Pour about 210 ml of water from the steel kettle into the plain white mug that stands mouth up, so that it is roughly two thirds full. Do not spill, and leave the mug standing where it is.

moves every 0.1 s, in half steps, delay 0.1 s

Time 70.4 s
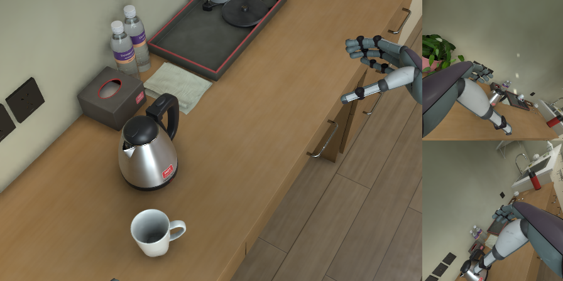C553 R555663410407526524523495597114t515476637i521609641m504609641r487610636l472611618e678620341 L474660301533527590592510463114t515524637i521391641m504391641r487390636l472389618e554605224

hold
Rt508505502i500504499m500501500
Rt538528503i502518494m500509500r500505499l500501500
Rt565565490i503529487m500533495r498518496l497506496
Rt559596465i505539476m500541490r497533489l494513491
Rt515605447i503525483m500544478r496537484l490521483
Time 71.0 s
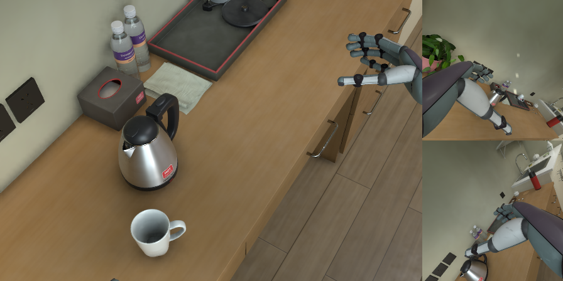C553 R555663410407526524523495597106t558506640i523628634m504624640r487618635l471611618e678620341 L474660301533526590592510463114t515524637i521391641m504391641r487390636l472389618e554605224

Rt482576457i502512489m500526483r497526484l490521481
Rt474538479i501507493m500511491r498514488l494510491
Rt486511496i501501498m501500500r499506493l497504496
Ri499478513m501484511r500497502l499502497
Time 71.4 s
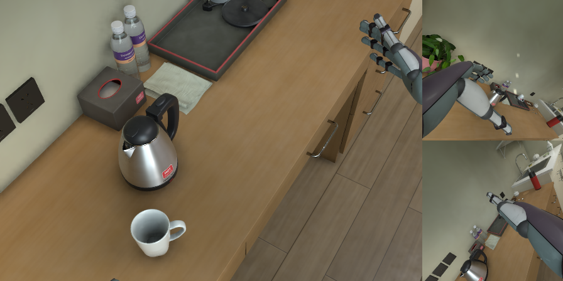C553 R555663410407526524523495597033t570614584i526655615m504667620r483657616l460632601e678620341 L474660301533526590592510463114t515524637i521391641m504391641r487390636l472389618e554605224

Rt502497502i497446516m501455518r502472516l502488508
Rt502497503i496438502m500435508r504441516l506463514
Rt504496502i498452490m500445497r503440504l508445504
Rt505496501i499478491m500465489r502457492l506456494
